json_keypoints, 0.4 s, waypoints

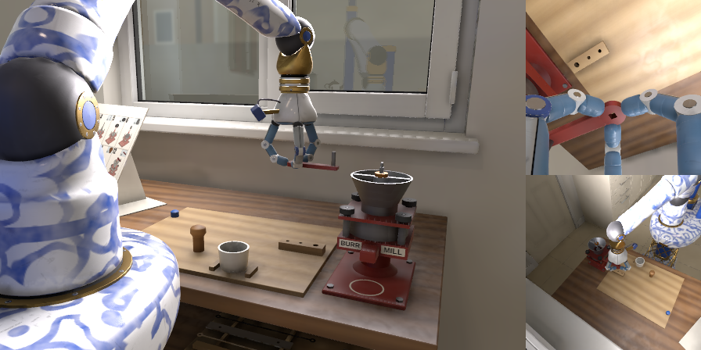R 565 -84 168, 1 -1 -100, 85 53 0, 21, tips 0 -19 131, 16 8 131, -16 9 131. Camera -244 -387 352, 89 41 -23, 42 -91 0
{"arm": {"points": [563.7, -83.5, 287.5, 547.3, -95.2, 167.4, 582.0, -73.4, 167.6], "thumb": [0.0, -18.9, 130.7], "index": [16.0, 8.4, 130.9], "middle": [-16.3, 8.5, 131.1]}}

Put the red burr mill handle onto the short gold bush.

{"arm": {"points": [522.6, -212.0, 335.0, 511.0, -220.8, 215.1, 533.6, -207.1, 214.8], "thumb": [0.0, -13.3, 127.7], "index": [6.5, 3.7, 125.4], "middle": [-6.6, 4.0, 125.6]}}
